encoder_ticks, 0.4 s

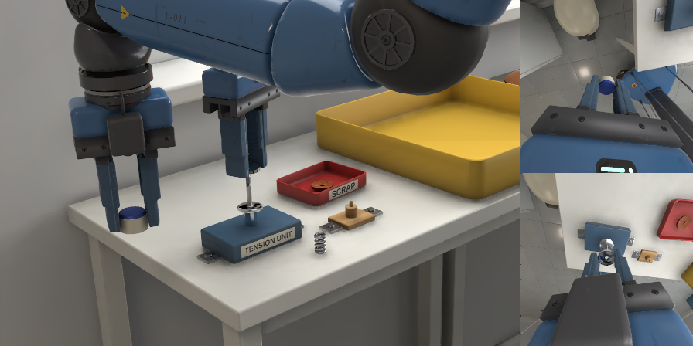R joints -20 28 62 0 -90 20, 572 -40 110, 0 0 -100, 0 -100 0, 30. L joints -4 21 77 0 -98 142, 563 182 129, 0 0 -100, -67 -74 0, 28. Torso joints 786. Base. Camera 0 780 472, 52 -78 -35, -84 -54 -5
1824,2372,2752,2048,1020,2272,30,2003,2286,2925,2048,931,3660,28,786,0,0,2048

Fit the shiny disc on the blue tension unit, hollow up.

1825,2374,2727,2048,1043,2271,0,2003,2287,2925,2048,931,3660,0,786,0,0,2048
